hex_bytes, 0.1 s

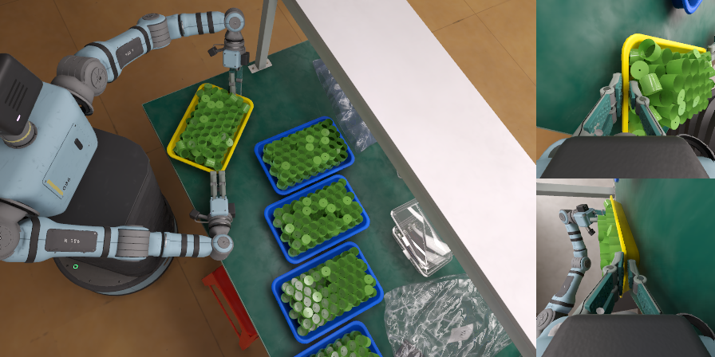R -21 1183 446, -8 20 98, 2 98 -20, 5. L 19 1178 755, 4 82 -57, -29 -53 -79, 11. Camera 1219, 11 93 35, 99 -11 0

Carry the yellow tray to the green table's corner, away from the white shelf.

800800800800800800FFF800800800800800800FFF
